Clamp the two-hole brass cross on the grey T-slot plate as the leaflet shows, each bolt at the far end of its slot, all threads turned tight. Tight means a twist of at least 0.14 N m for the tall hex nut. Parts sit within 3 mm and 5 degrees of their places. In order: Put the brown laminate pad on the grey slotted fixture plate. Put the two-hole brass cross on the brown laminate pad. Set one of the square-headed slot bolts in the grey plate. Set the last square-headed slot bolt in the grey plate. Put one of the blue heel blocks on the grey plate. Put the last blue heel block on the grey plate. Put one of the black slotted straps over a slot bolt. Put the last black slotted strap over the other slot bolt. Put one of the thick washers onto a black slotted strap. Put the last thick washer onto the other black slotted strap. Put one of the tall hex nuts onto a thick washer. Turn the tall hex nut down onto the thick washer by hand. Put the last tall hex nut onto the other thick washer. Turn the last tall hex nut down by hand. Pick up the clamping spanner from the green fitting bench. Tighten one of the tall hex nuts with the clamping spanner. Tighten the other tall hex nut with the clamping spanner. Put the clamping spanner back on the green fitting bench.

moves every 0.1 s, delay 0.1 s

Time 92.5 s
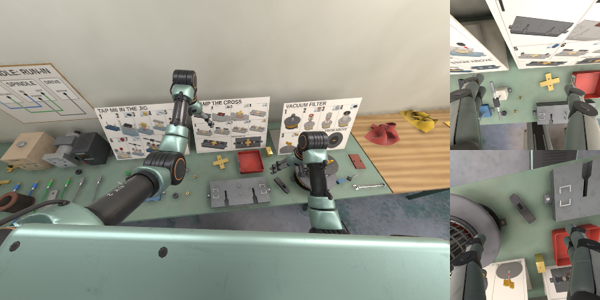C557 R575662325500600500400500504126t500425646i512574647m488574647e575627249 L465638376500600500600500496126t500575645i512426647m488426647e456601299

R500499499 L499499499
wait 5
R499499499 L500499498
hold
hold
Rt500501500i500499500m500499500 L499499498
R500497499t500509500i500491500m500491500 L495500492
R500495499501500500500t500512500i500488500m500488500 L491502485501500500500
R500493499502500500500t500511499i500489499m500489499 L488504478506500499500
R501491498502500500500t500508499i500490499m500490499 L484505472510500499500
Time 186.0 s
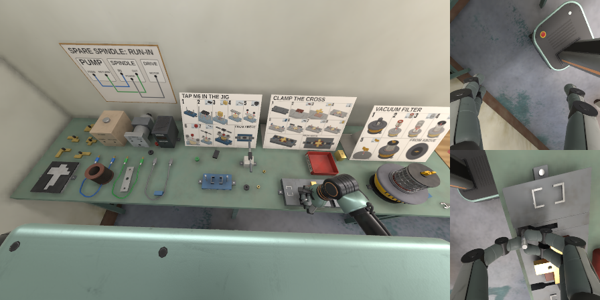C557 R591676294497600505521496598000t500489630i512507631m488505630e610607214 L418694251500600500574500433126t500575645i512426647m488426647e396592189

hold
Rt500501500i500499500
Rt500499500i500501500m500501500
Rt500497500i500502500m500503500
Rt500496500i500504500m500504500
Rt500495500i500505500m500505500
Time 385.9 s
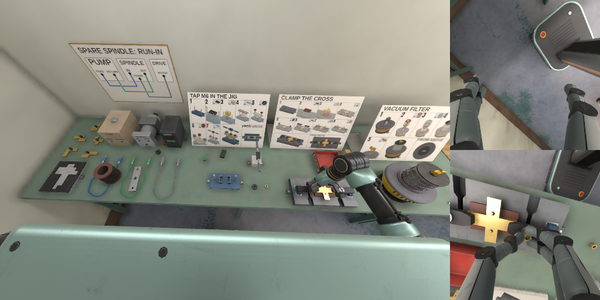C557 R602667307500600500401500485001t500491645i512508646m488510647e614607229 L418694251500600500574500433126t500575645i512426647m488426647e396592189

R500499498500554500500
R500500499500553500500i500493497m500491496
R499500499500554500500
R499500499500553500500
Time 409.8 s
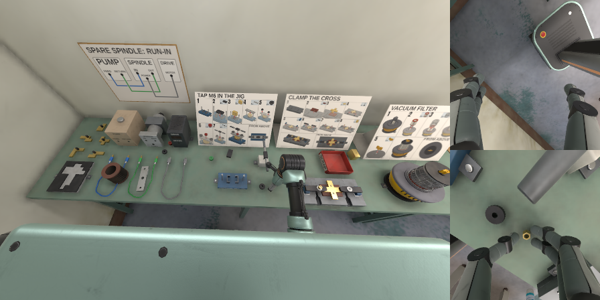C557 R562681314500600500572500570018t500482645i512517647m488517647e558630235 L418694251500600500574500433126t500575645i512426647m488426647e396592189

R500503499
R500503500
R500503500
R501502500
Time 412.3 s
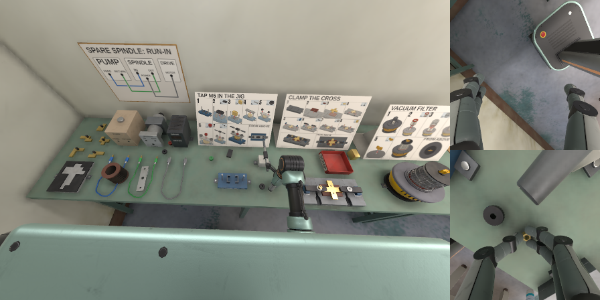C557 R561683314500600500572500570002t500489645i512508646m488508647e558630235 L418694251500600500574500433126t500575645i512426647m488426647e396592189

R502484499500498500500
R504483499500495500500
R506486499500486500500
R506491498500478500500
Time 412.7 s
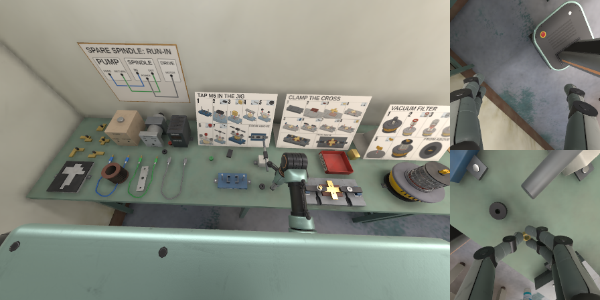C557 R562677314500600500569499573002t500489645i512508646m488508647e559630236 L418694251500600500574500433126t500575645i512426647m488426647e396592188

R508493498500472500500
R510492498499469500500
R510491498499468501500
R510491498500468501500
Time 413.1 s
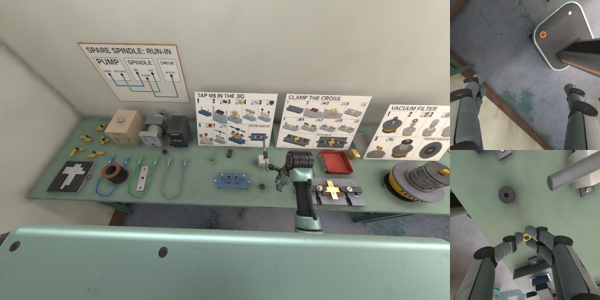C557 R566673314500600500535500594002t500489645i512508646m488508647e564630236 L418694251500600500574500433126t500575645i512426647m488426647e396592189

R510492497500469500500
R510492497500468500500
R511491497500467500500
R513490497500468500500
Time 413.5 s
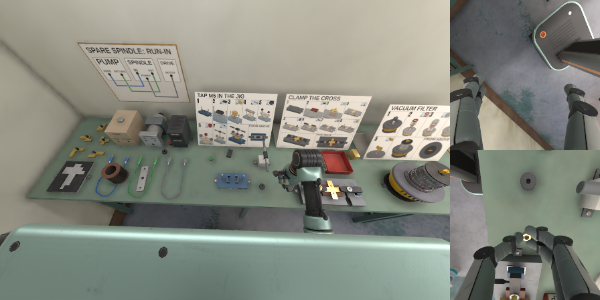C557 R570669313500600500487500599002t500489645i512508646m488508647e571629235 L418694251500600500574500433126t500575645i512426647m488426647e396592189

R515490497500469500500
R515491497500468500500
R512494497500468500500
R509496498500469500500
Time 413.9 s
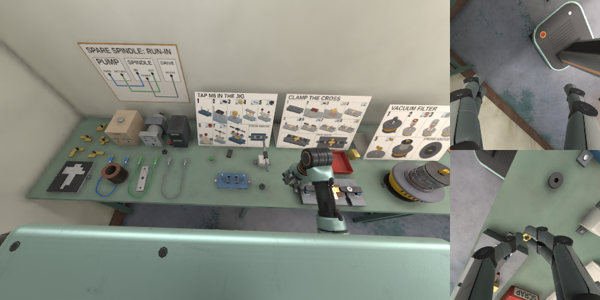C557 R576665311500600500441500581002t500489645i512508646m488508647e581627235 L418694251500600500574500433126t500575645i512426647m488426647e396592189

R507496498500468500500
R508495498500468500500
R510495498500468500500
R510495498500469500500
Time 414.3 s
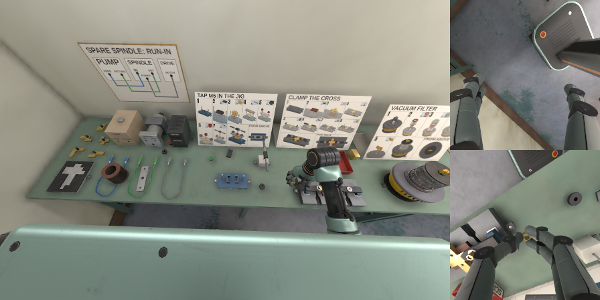C557 R580663311500600500410500543002t500489645i512508646m488508647e587625234 L418694251500600500574500433126t500575645i512426647m488426647e396592189

R510495498500469500500
R511495497500468500500
R511495497500468500500
R510495497500468500500
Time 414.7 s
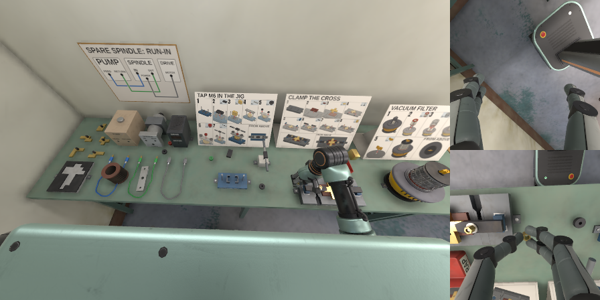C557 R584661310500600500400500497002t500489645i512508646m488508647e595621233 L418694251500600500574500433126t500575645i512426647m488426647e396592188

R510495498500468500500
R511494498500468500500
R510494498500469500500
R510495498500469500500
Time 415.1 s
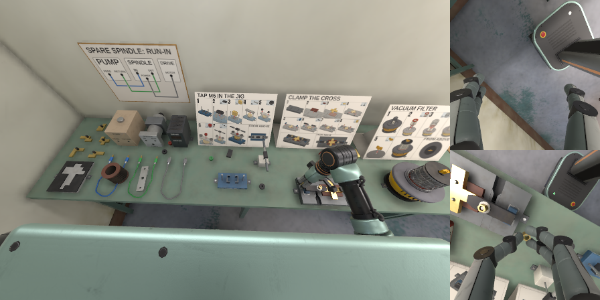C557 R589659309500600500414500449002t500489645i512508646m488508647e603617232 L418694251500600500574500433126t500575645i512426647m488426647e396592189

R510495497500468500500
R510495497500469500500
R509495498500473500500
R507496498500479500500
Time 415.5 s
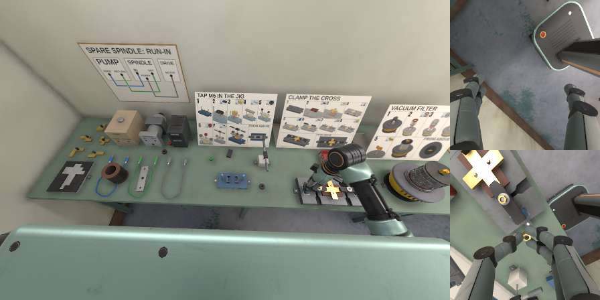C557 R593657308500600500447500415002t500489645i512508646m488508647e611611232 L418694251500600500574500433126t500575645i512426647m488426647e396592189

R504497499500485500500
R502498499500490500500
hold
hold
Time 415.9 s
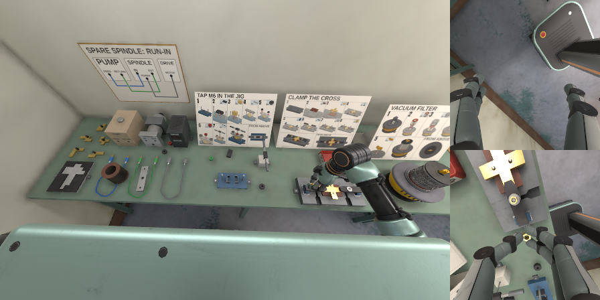C557 R595656307500600500469500405002t500489645i512508646m488508647e614608231 L418694251500600500574500433126t500575645i512426647m488426647e396592189

R500499500
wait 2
B500499500
B500492500
B500480500
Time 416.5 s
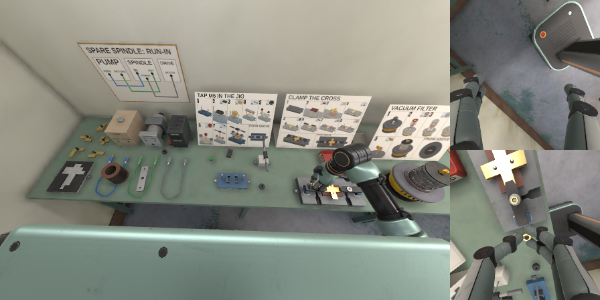C557 R595656307500600500470500405002t500489645i512508646m488508647e614607231 L418694251500600500574500433126t500575645i512426647m488426647e396592189

B500466500
B501454501
B501445501
B501441501
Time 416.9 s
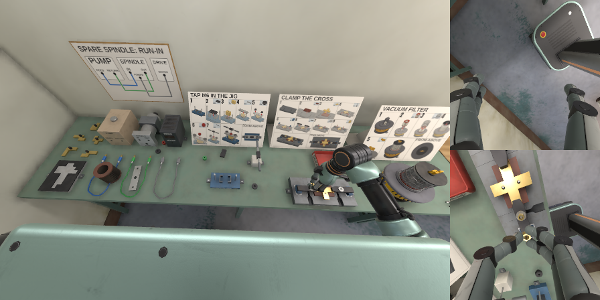C557 R597656307501600500470500405002t500489645i512508646m488508647e617607231 L419694251501600500574500433126t500575645i512426647m488426647e399592188

B501440500
B501446500
B500453501
B500463501
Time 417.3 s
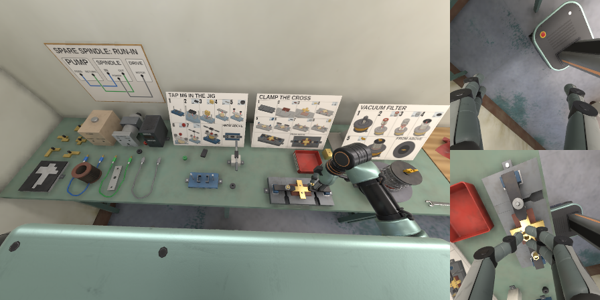C557 R595657307500600500470500405002t500489645i512508646m488508647e613607231 L417693251500600500574500433126t500575645i512426647m488426647e394592188

R497498499 B500477500
B500491500
hold
hold
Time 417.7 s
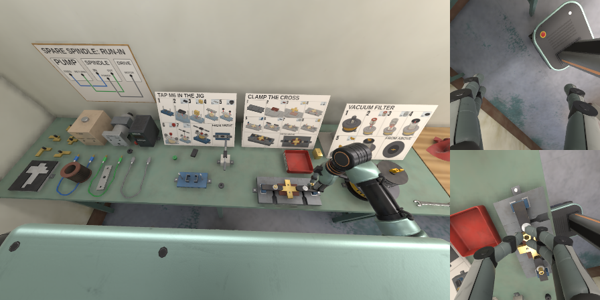C557 R594657307500600500470500405002t500489645i512508646m488508647e612608231 L416693251499600500574500433126t500575645i512426647m488426647e393592189

R502504500 B500499500
R509511499500499500500
R511513499
R508512499
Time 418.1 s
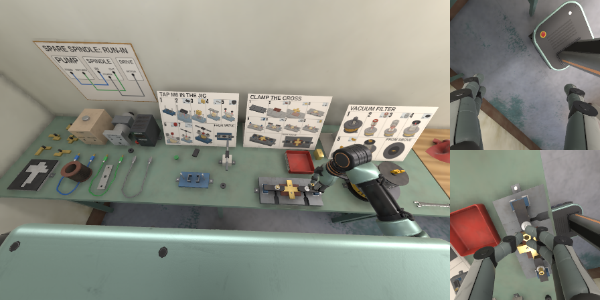C557 R597658307500600500470500404002t500489645i512508646m488508647e616607230 L418694251500600500574500433126t500575645i512426647m488426647e397592189

R502509499
R498507499t500506497i500497499m500496499
R498503500
hold
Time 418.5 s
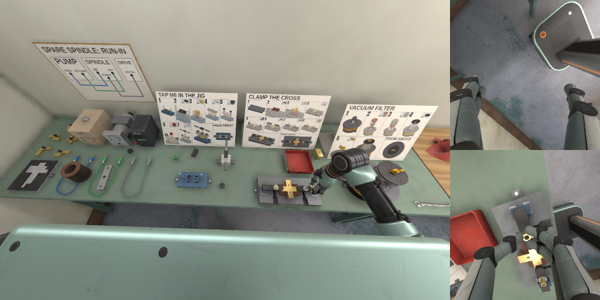C557 R598663307500600500471500404002t500489645i512508647m488508647e613608229 L418694251500600500574500433126t500575645i512426647m488426647e396592188

hold
hold
hold
hold
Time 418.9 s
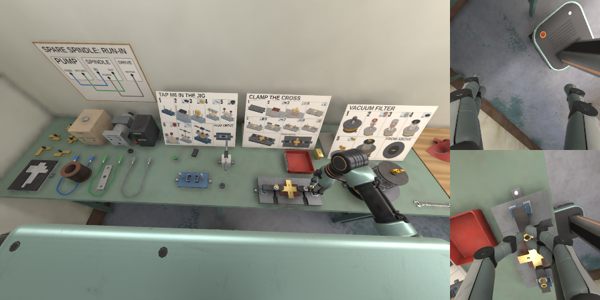C557 R598663307500600500471500404002t500490645i512508647m488509647e613608229 L417694251500600500574500433126t500575645i512426647m488426647e396592189

hold
hold
R499499500
hold
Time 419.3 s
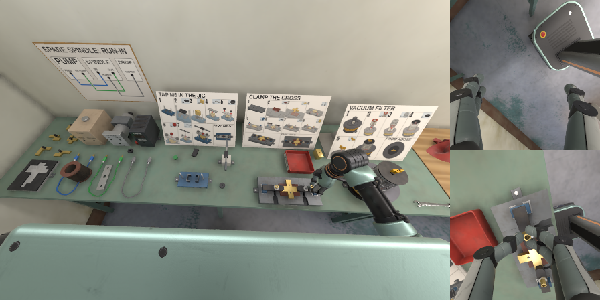C557 R598663307500600500471500404002t500490645i512508647m488509647e613608229 L418694251500600500574500433126t500575645i512426647m488426647e396592189

hold
hold
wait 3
R495499501
R491499501t500504499m500495498
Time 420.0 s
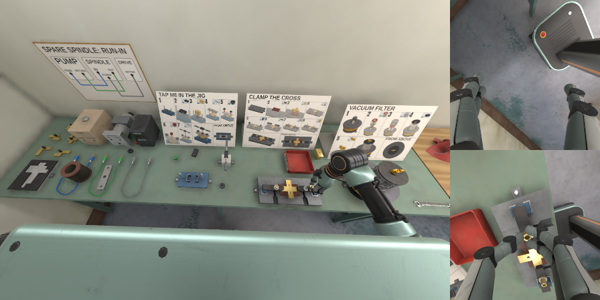C557 R598663307500600500471500404002t500490645i512508647m488509647e613609230 L418694251500600500574500433126t500575645i512426647m488426647e396592189

hold
R498499500
hold
hold
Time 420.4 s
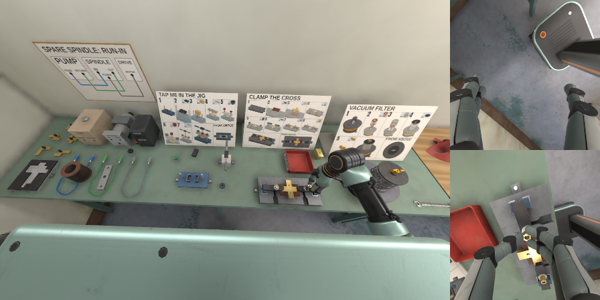C557 R596663308500600500471500404002t500489645i512508647m488509647e610611230 L418694251500600500574500433126t500575645i512426647m488426647e396592189

hold
hold
R499501500
R499503499501499500500
R500505499
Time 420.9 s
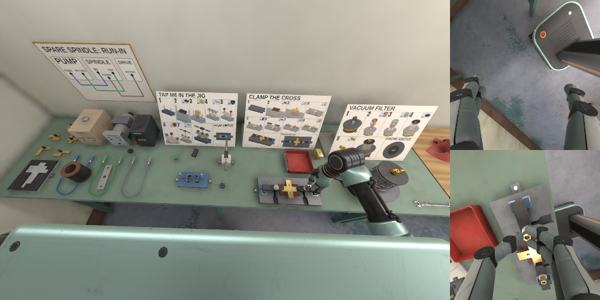C557 R596663308500600500471500404002t500489645i512508647m488509647e610611230 L418694251500600500574500433126t500575645i512426647m488426647e396592189

R501505499
R500504500
R500504500
R500499500
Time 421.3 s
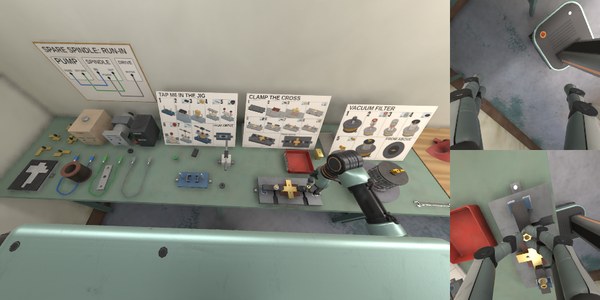C557 R596665308500600501472501404002t500489645i512508647m488508647e609612229 L418694251500600500574500433126t500575645i512426647m488426647e396592189

hold
hold
hold
hold
hold
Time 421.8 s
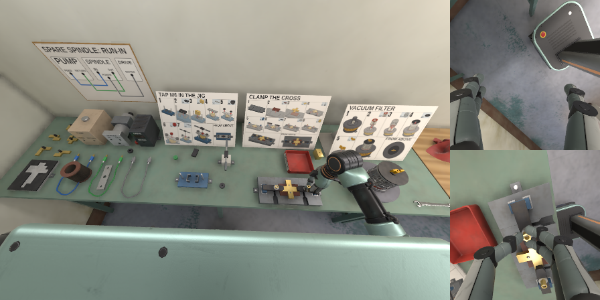C557 R596665308500600501472501404002t500489645i512508647m488508647e609612229 L418694251500600500574500433126t500575645i512426647m488426647e396592189

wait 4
R499498499
hold
R500498499499501500500
R500499499
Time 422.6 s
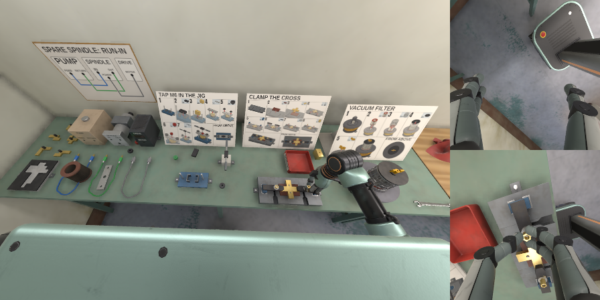C557 R596665307500600500471500404002t500489645i512508647m488508647e609612229 L418694251500600500574500433126t500575645i512426647m488426647e396592189

hold
R500501499
R500501499
R500502500
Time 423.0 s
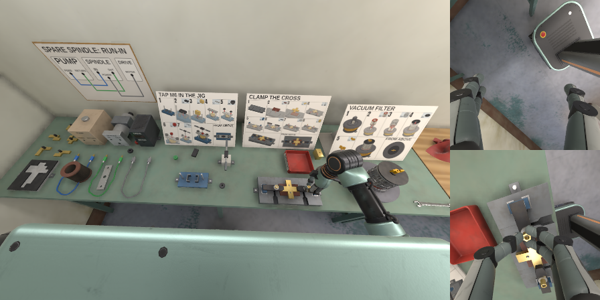C557 R596665307500600500471500404002t500489645i512508647m488508647e609612230 L418694251500600500574500433126t500575645i512426647m488426647e396592189

R500503500
R500503500
R500499500
R500498500
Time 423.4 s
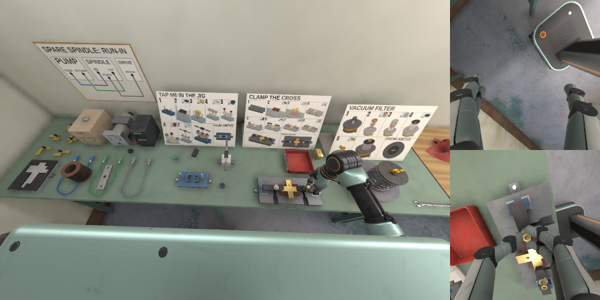C557 R596666308500600500471500404002t500489645i512508647m488508646e608613230 L418694251500600500574500433126t500575645i512426647m488426647e396592189

hold
hold
hold
hold
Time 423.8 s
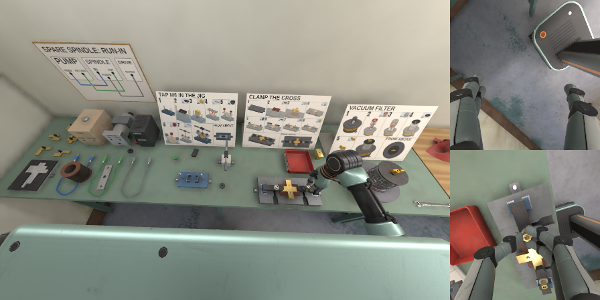C557 R596666307500600500471500404002t500489645i512508647m488508647e608612229 L418694251500600500574500433126t500575645i512426647m488426647e396592188

hold
R500500499
R500501499
R500501500
R500501500
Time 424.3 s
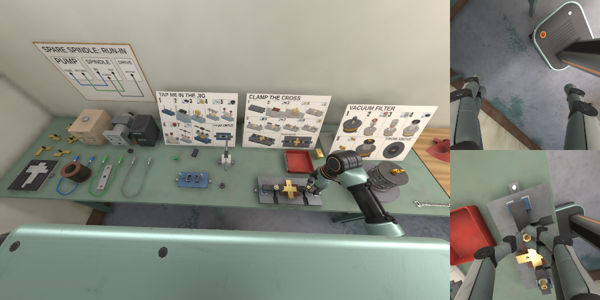C557 R596666307500600500471500404002t500489645i512508647m488508646e609612229 L418694251500600500574500433126t500575645i512426647m488426647e396592189

hold
R500501500
hold
R500501499
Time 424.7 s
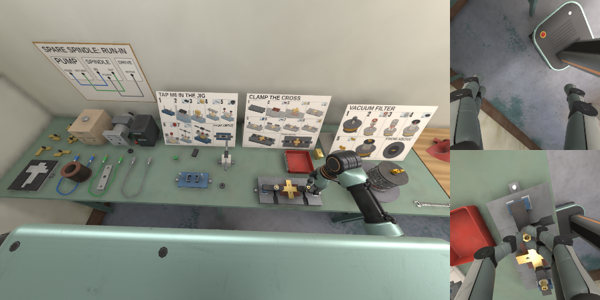C557 R596666307500600500471500404002t500489645i512508647m488508647e608613229 L418694251500600500574500433126t500575645i512426647m488426647e396592189

R500501499
hold
R500501500
hold
hold
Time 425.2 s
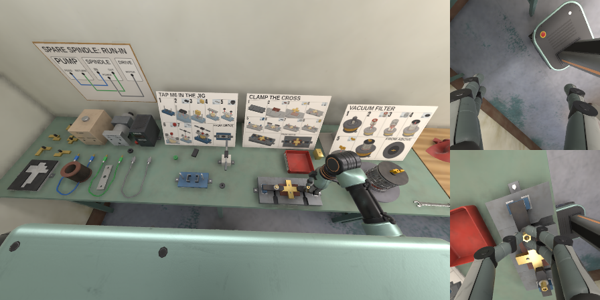C557 R596667308500600500471500404002t500489645i512508647m488508647e608613229 L418694251500600500574500433126t500575645i512426647m488426647e396592189

R501499499
R501499500
hold
R501498498
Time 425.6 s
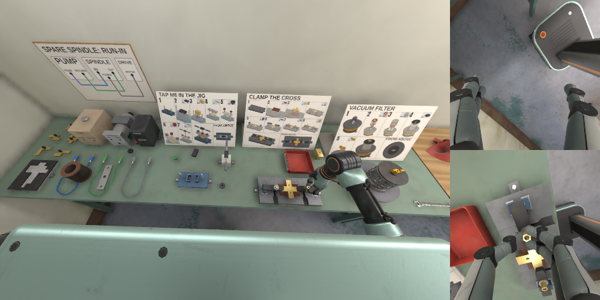C557 R596667307500600500471500404002t500489645i512508647m488508647e608613229 L418694251500600500574500433126t500575645i512426647m488426647e396592189

hold
R500500499
R500501500
R500501500
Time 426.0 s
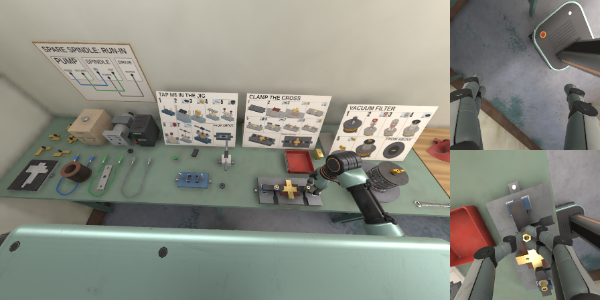C557 R596667307500600500471500404002t500489646i512508647m488508647e608613229 L418694251500600500574500433126t500575645i512426647m488426647e396592188

R500502499
hold
R500502500
R500501499
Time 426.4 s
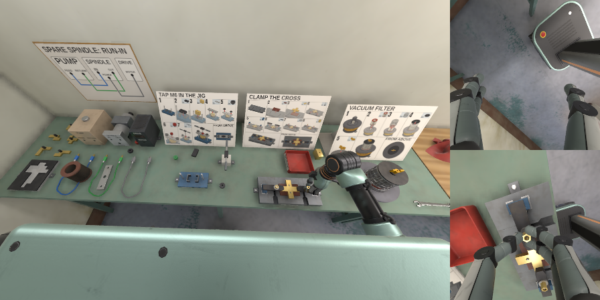C557 R596667307500600500471500404001t500489646i512508646m488507646e608613229 L418694251500600500574500433126t500575645i512426647m488426647e396592189

R500500499
R500500500
hold
R500501500
